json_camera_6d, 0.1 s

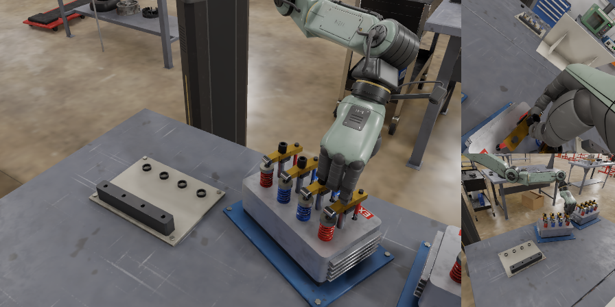R 208 68 739, -2 80 59, -59 47 -66, 3, tips 15 40 149, 24 70 150, 8 54 83, -13 51 74. Base. Camera 703, -1 -79 -61
{"arm": {"position": [0.208, 0.068, 0.739], "rotation": [0.808, 0.362, -0.464, -0.588, 0.471, -0.657], "gripper": 0.003, "thumb": [0.015, 0.040, 0.149], "index": [0.024, 0.070, 0.150], "middle": [0.008, 0.054, 0.083], "ring": [-0.013, 0.051, 0.074]}, "base": [0.000, 0.000, 0.000]}

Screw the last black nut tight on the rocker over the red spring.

{"arm": {"position": [0.209, 0.067, 0.739], "rotation": [0.808, 0.362, -0.465, -0.589, 0.471, -0.657], "gripper": 0.000, "thumb": [0.022, 0.050, 0.147], "index": [0.023, 0.063, 0.148], "middle": [0.008, 0.054, 0.083], "ring": [-0.013, 0.051, 0.074]}, "base": [0.000, 0.000, 0.000]}
